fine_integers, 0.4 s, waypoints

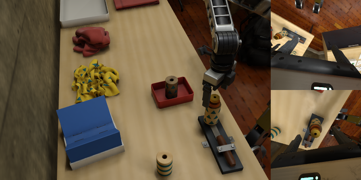R 427 -119 163, 0 0 -100, -95 -31 0, 100. L 306 153 352, 0 0 -100, 0 100 0, 110. Base. Camera 917 348 846, -28 -65 -71, -88 46 -7
42709,-11882,16337,-25400,18470,-58,10003,30581,15280,35233,-33,31411,-30,11000,0,0,0

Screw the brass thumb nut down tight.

39995,-16216,24115,-26821,16265,-77,10003,30571,15271,35237,-32,31410,-28,11000,-24,2,-4
